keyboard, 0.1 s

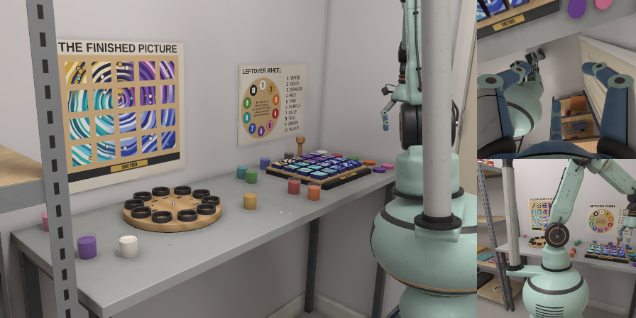R 566 250 1438, -1 100 0, 100 1 0, 90, tips 0 -53 147, 46 26 146, -46 26 146. Base. Camera 1297, 1 25 97, 100 -2 0

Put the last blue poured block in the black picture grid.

> d2 s1
